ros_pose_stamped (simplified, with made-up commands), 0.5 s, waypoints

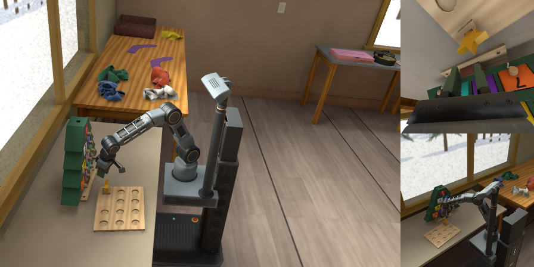R 497 236 119, 22 -8 -97, 34 94 0, 29. Base. Camera 221 1678 1261, -11 -85 -51, -99 5 13
pose: {position: {x: 0.4970, y: 0.2363, z: 0.1186}, orientation: {x: 0.173, y: 0.978, z: -0.021, w: 0.116}}
gripper: {position: 0.0285}
base: {forward: 0.0000, left: 0.0000, turn_left: 0.000}

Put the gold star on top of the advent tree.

pose: {position: {x: 0.4681, y: 0.2285, z: 0.1352}, orientation: {x: 0.397, y: 0.916, z: 0.024, w: -0.055}}
base: {forward: 0.0001, left: 0.0000, turn_left: 0.000}
